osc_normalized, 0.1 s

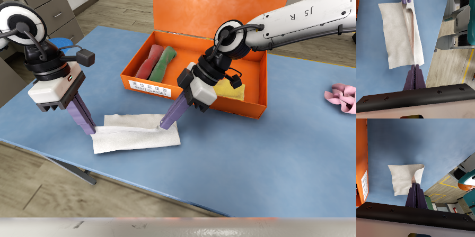R 397 34 75, -23 56 -79, -97 -9 22, 2. L 382 241 72, -20 -9 -98, -97 -9 21, 2. Base. Head 0 55. Camera 142 0 462, 57 0 -82, 0 -100 0

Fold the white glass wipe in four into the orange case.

[0.047, 0.007, -0.019, -0.012, 0.026, 0.002, 0.99, 0.048, 0.002, -0.015, 0.000, 0.025, 0.000, 1.00, 0.000, 0.000, 0.000, 0.000, 0.000]
